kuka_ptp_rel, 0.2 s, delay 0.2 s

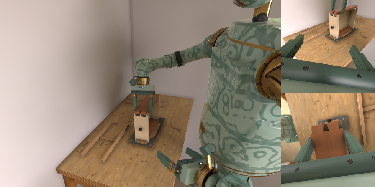R joints 49 53 -58 115 -130 94 -50, 387 -186 1030, -1 36 -93, 96 -24 -10, 69. L joints -36 49 -16 135 114 -17 80, 254 120 1043, 54 -82 -18, -83 -49 -26, 110. Torso joints 458. Base. Camera 315 593 1477, 9 -90 -42, -100 -9 -2

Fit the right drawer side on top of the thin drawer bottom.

R: PTP_REL {A1 -0.16, A2 0.04, A3 -0.42, A4 0.81, A5 -1.23, A6 -0.04, A7 0.88}
R: GRIP(59.5)
